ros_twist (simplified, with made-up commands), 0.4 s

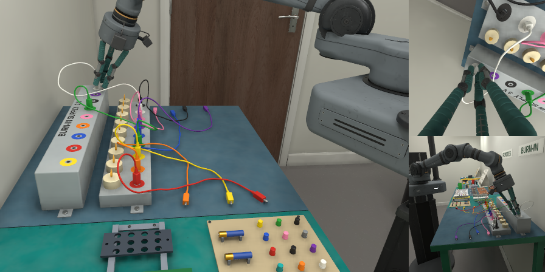R 730 375 109, 33 26 -91, -71 -57 -42, 14. Base. Camera -219 686 415, 72 -54 -44, -57 -82 6

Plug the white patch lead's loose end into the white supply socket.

twist: {linear: {x: 0.000, y: 0.000, z: 0.000}, angular: {x: 0.00, y: 0.00, z: 0.00}}
gripper: {position: 0.024}
cmd_vel: {linear: {x: 0.000, y: 0.000}, angular: {z: 0.000}}
